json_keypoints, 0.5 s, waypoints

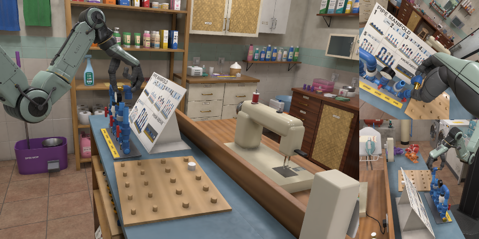R 644 -80 268, -4 3 -100, 79 -61 -5, 44, tips 20 23 148, 32 86 150, 8 86 150, -14 52 68. Camera -170 -747 500, 84 44 -32, 48 -88 6
{"arm": {"points": [648.6, -83.9, 387.9, 618.4, -60.5, 269.7, 669.2, -100.1, 266.5], "thumb": [19.6, 22.9, 148.4], "index": [31.7, 86.5, 150.0], "middle": [7.7, 86.4, 149.7], "ring": [-14.1, 51.8, 67.7]}}

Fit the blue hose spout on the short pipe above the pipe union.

{"arm": {"points": [654.5, -47.8, 381.8, 629.6, -28.2, 263.4, 669.1, -58.6, 260.6], "thumb": [20.8, 42.8, 144.4], "index": [30.0, 75.6, 148.0], "middle": [7.8, 76.2, 146.9], "ring": [-14.1, 51.9, 67.7]}}
